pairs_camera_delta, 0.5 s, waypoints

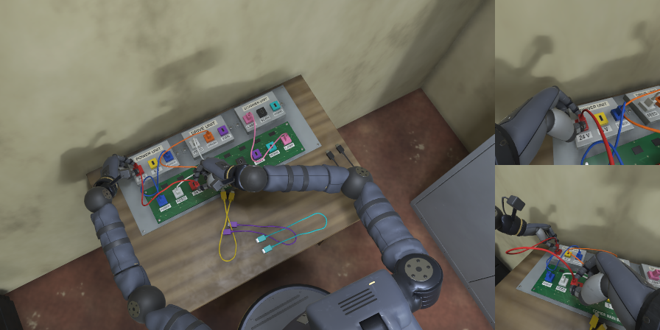R -144 56 1410, -51 53 67, -47 -83 30, 2, tips 15 35 124, 16 60 125, 7 44 63, -10 42 56, -22 42 51. L -355 6 1494, 47 3 88, 50 81 -29, 4, tips 15 -33 124, 16 -58 125, 7 -45 63, -10 -43 56, -22 -42 51. Base. Camera 1489, 3 -35 -94

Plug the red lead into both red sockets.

R: position x=+0 y=+0 z=+0 grip=-2 thumb thumb_x=+4 thumb_y=+32 thumb_z=-16 index index_x=+7 index_y=-33 index_z=-17 middle middle_x=+0 middle_y=+0 middle_z=+0 ring ring_x=+0 ring_y=+0 ring_z=+0 little little_x=+0 little_y=+0 little_z=+0 | L: position x=+0 y=+5 z=+11 grip=-4 thumb thumb_x=+5 thumb_y=-34 thumb_z=-16 index index_x=+7 index_y=+33 index_z=-18 middle middle_x=+0 middle_y=+1 middle_z=+0 ring ring_x=+0 ring_y=+0 ring_z=+0 little little_x=+0 little_y=+0 little_z=+0 | base forward=+0 left=+0 turn_left=+0.0
